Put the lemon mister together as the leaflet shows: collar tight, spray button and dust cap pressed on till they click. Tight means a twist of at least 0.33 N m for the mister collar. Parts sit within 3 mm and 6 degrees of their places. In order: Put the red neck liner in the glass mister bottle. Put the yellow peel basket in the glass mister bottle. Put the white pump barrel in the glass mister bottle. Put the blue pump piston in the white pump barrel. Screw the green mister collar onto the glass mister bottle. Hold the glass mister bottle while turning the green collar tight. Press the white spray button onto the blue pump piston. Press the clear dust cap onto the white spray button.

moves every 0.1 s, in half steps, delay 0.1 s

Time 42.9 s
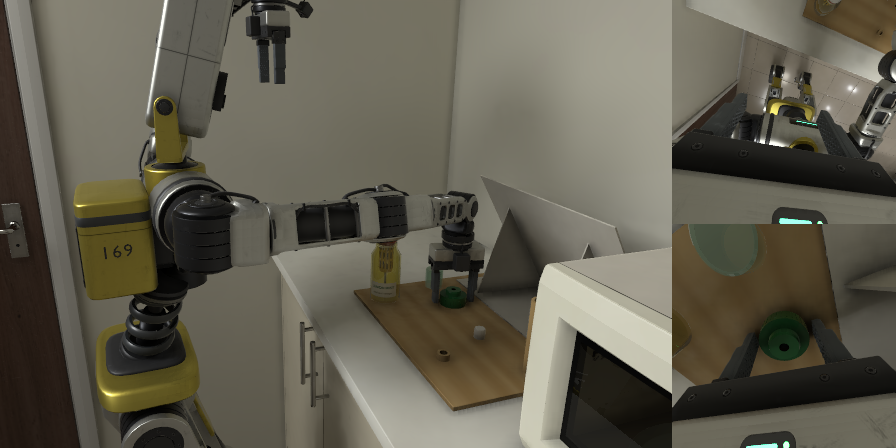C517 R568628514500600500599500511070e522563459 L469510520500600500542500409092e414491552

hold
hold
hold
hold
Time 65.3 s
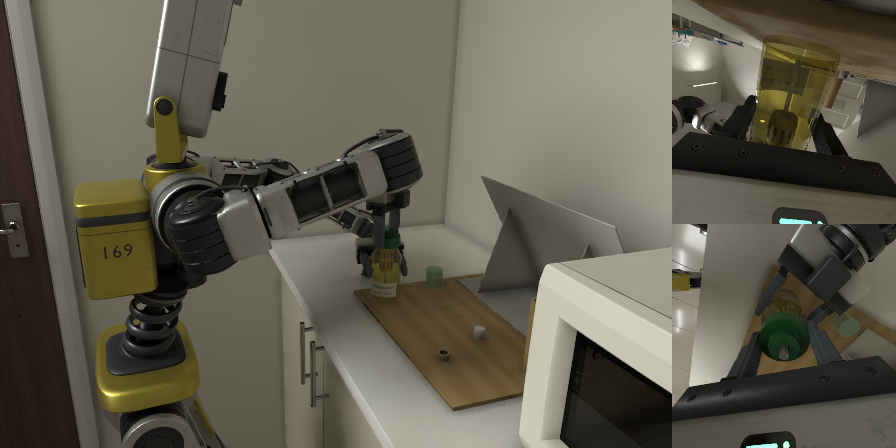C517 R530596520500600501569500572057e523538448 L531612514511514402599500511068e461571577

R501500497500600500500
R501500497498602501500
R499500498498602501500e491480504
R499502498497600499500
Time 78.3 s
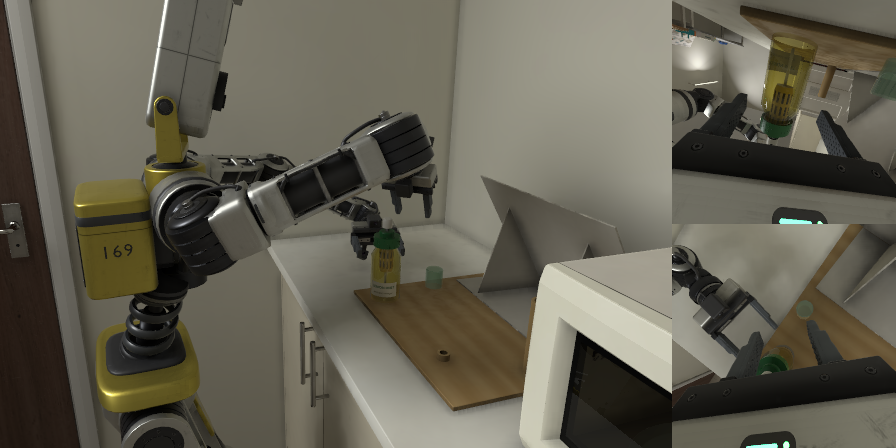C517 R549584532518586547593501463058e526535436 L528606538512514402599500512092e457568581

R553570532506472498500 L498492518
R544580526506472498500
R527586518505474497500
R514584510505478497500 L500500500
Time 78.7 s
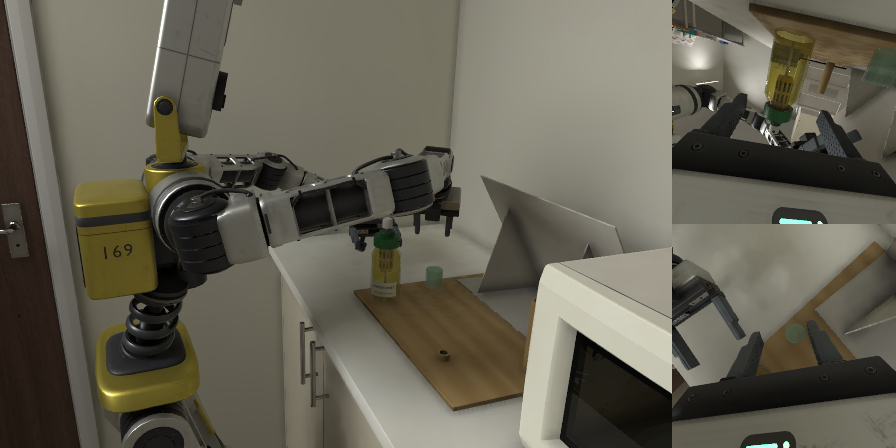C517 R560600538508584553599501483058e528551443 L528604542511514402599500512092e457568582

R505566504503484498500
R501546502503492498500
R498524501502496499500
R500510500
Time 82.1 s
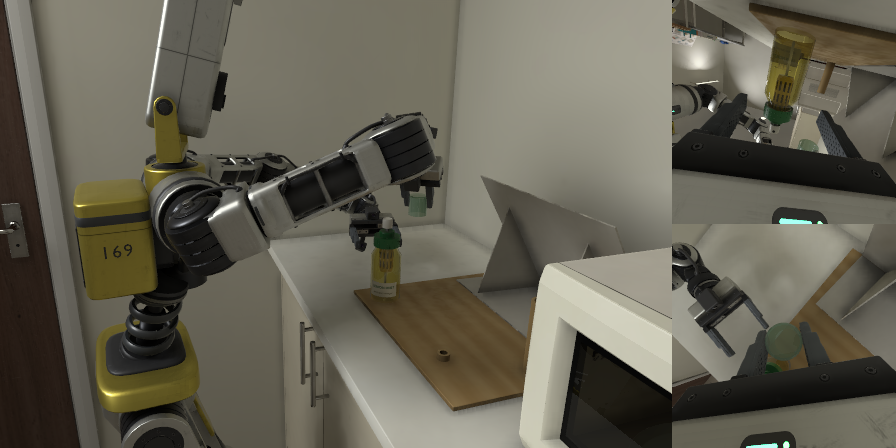C517 R545574530521583552593500463041e524527429 L528604542511514402599500511092e457568582

R470490484498504501500
R487496492500502500500
hold
hold
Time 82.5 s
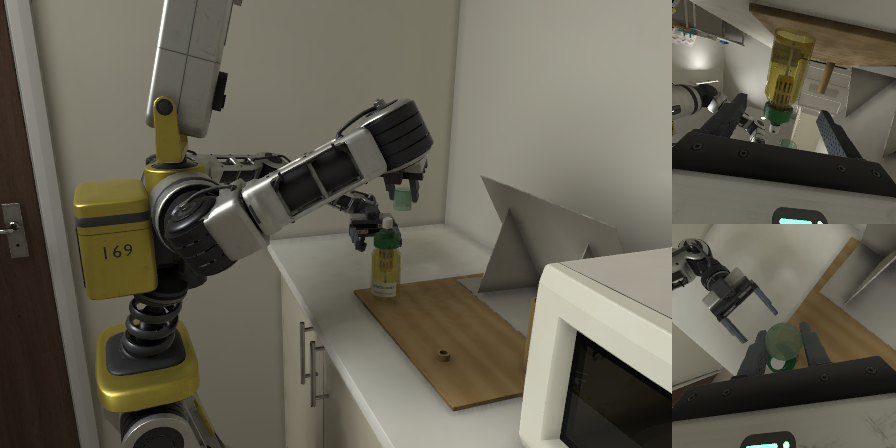C517 R540572527523583551592500460041e522524427 L528604542511514402599500511092e457568582

hold
R487502495
R474502486e494486487
R469504482e492484484
R470506484
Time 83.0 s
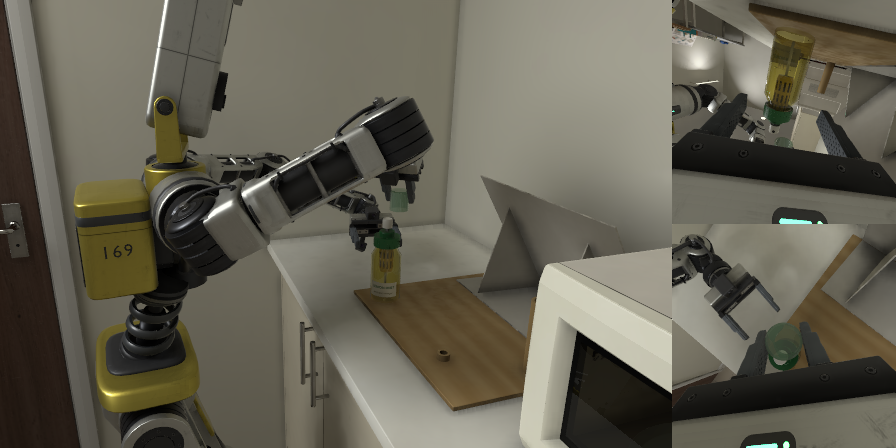C517 R536572525523583551592500460041e521522424 L528604542511514402599500512092e457568582

R478512488
R484514491
R491518494
R496522498
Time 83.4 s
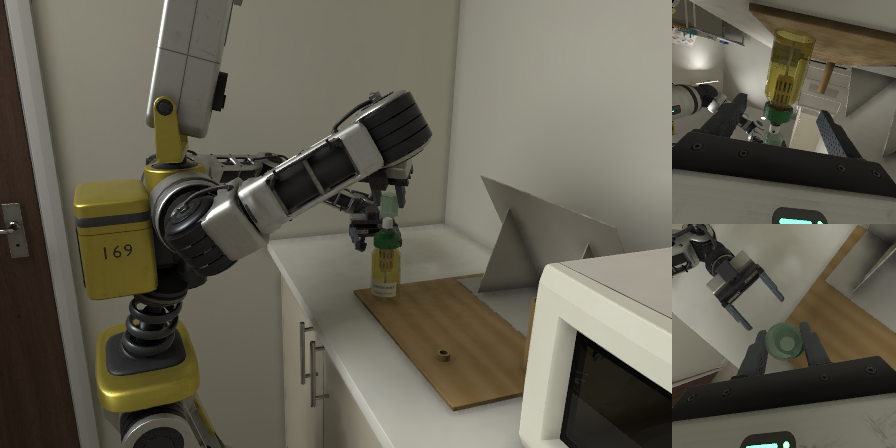C517 R531575523522583551592500460041e521522423 L528604542511514402599500511092e457568582

R500532500
R500540500
R500534500
R498524501
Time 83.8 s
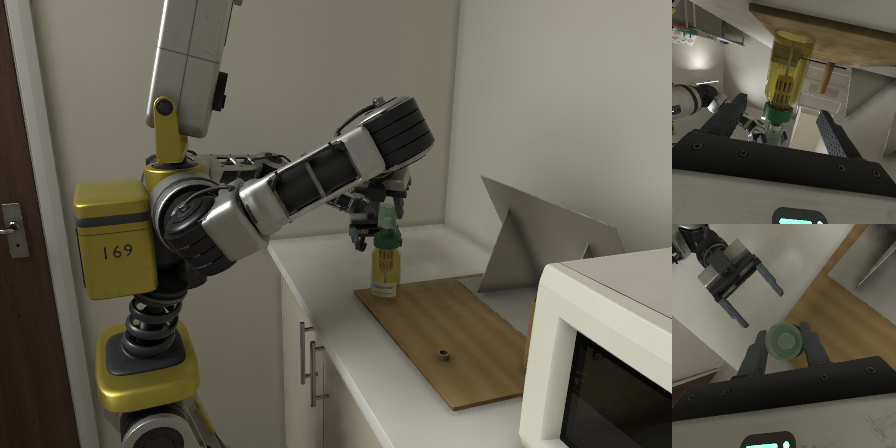C517 R531582522522583551592500460041e523525423 L528604542511514402599500511092e457568582

R498520501
R500520500
R500520500
R499522498
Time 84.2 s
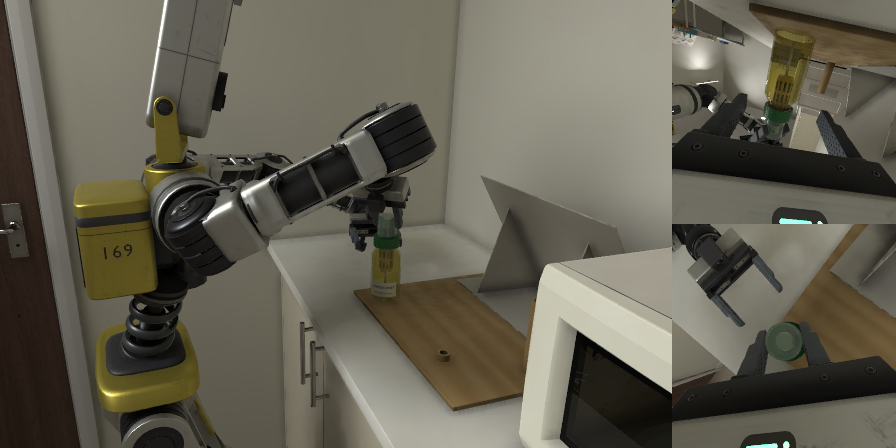C517 R531586523523583552592500460041e523526424 L528604542511514402599500511092e457568582

R499524498
R500520500
R500512500
R499504498
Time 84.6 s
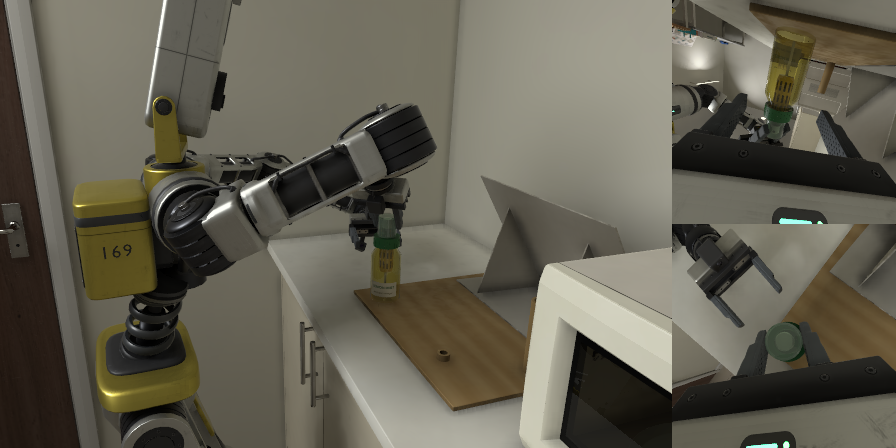C517 R531586523523582552592500460041e523526424 L528604542511514402599500511092e457568582

R499496498
R499490498
R500490500
hold
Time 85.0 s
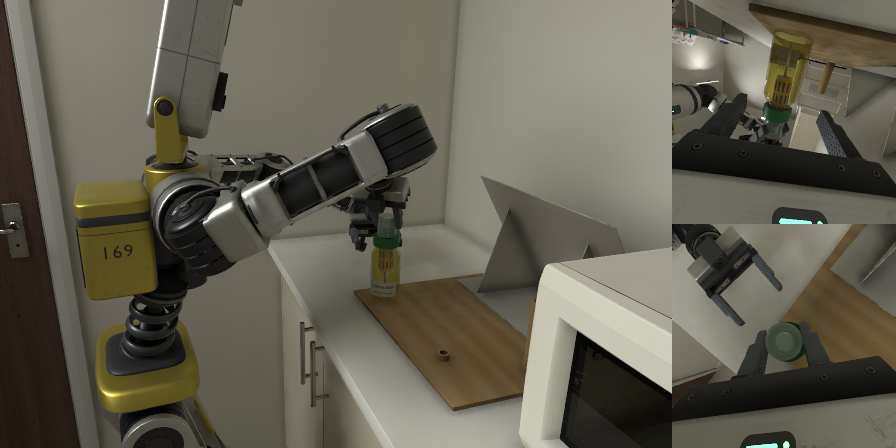C517 R531585522522583551592500460041e523526424 L528604542511514402599500511092e457568582

hold
hold
R500502500
R500508500e498496501
hold
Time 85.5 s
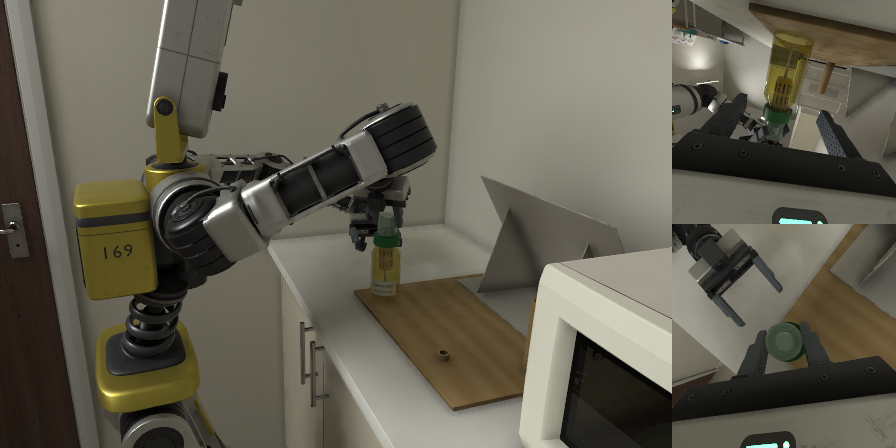C517 R531586523522583551592500460041e523525424 L528604542511514402599500511092e457568582

R499502498
hold
hold
hold
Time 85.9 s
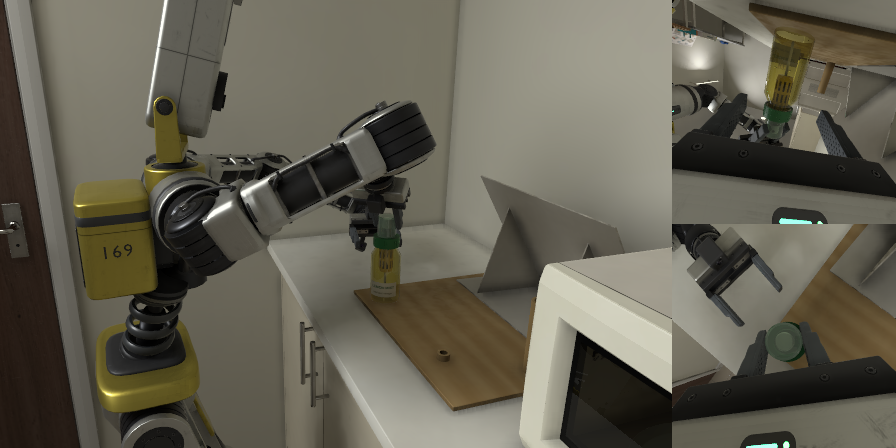C517 R531586522523583552592500460041e523525424 L528604542511514402599500511092e457568582

hold
hold
R500504500
hold
hold
R500504500498500501531 L500500500
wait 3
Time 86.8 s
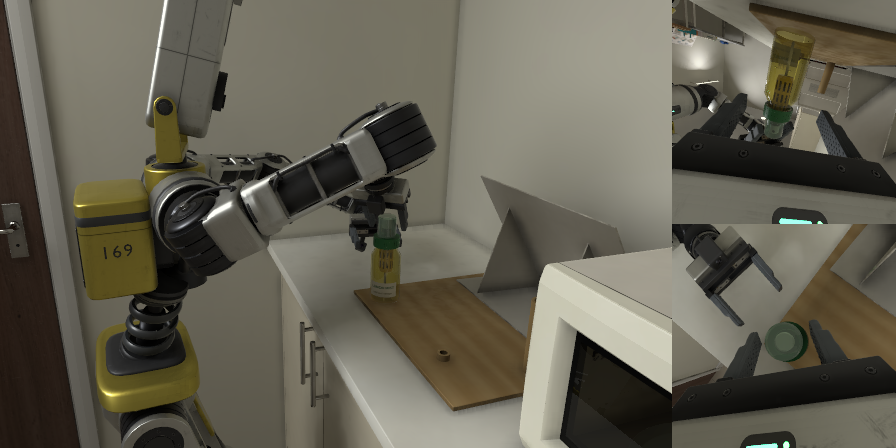C517 R531587522522583551592500460072e523525424 L528604542511514402599500511092e457568582

R499488498
R498468494
R494448484
R488434475
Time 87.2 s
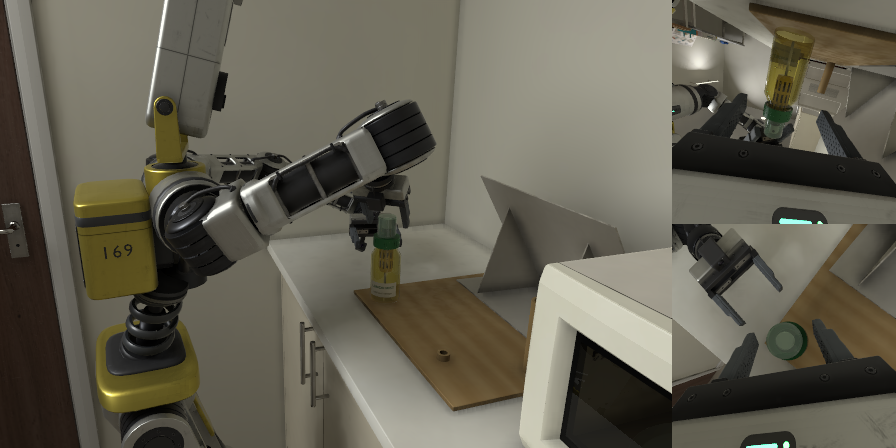C517 R531582521522583551592500460072e522523422 L528604542511514402599500511092e457568582

R481432465
R479432454
R479444454
R483460463
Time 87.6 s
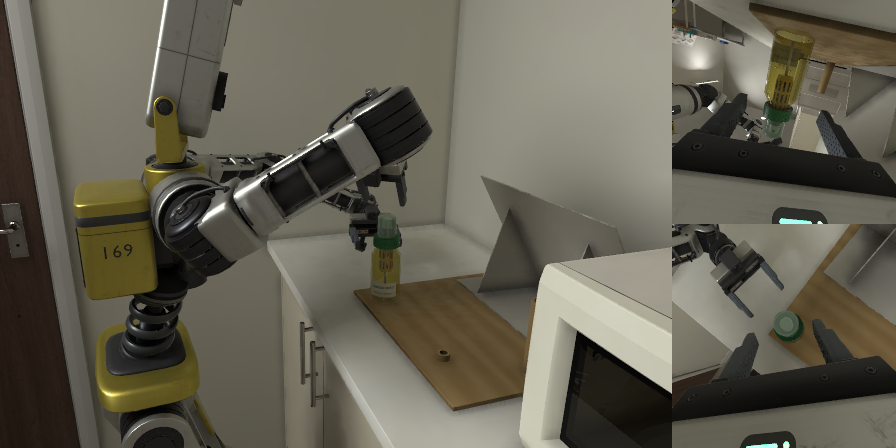C517 R527567513522583551592500460072e518519412 L528604542511514402599500511092e457568582

R491476480
R496490493
hold
hold
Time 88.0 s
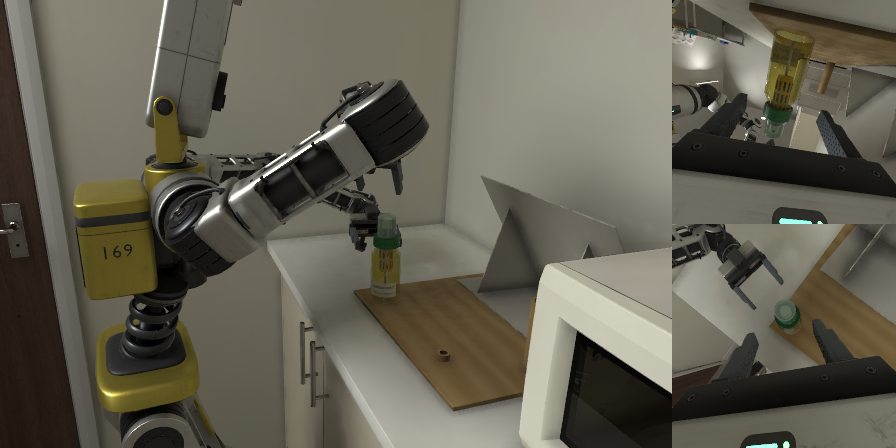C517 R525563509522583551592500460072e517518409 L528604542511514402599500511092e457568582

hold
hold
hold
hold
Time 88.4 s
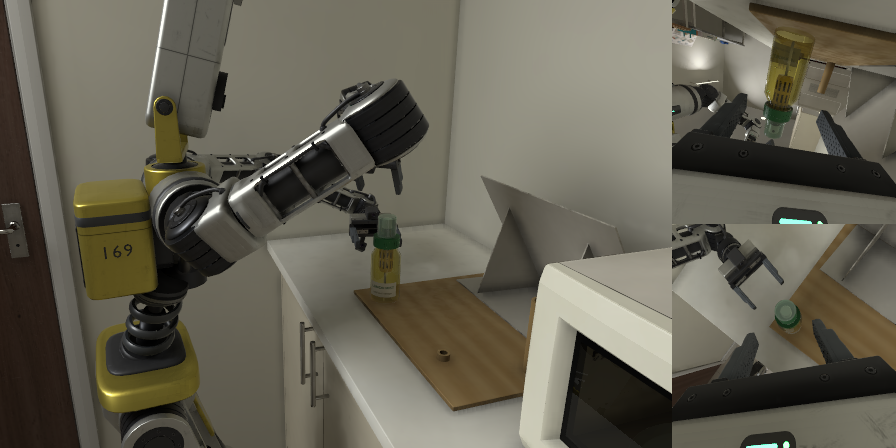C517 R525563509522583551592500460072e517518409 L528604542511514402599500511092e457568582

hold
hold
hold
hold
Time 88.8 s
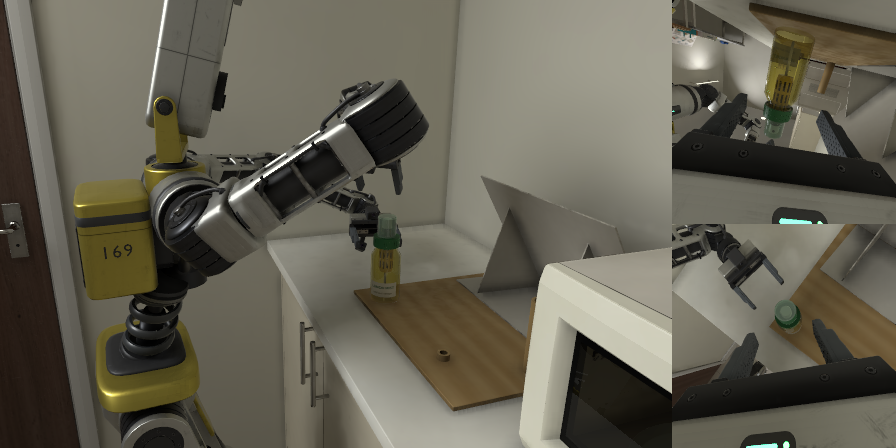C517 R525563509522583551592500460072e517518409 L528604542511514402599500511092e457568582

done
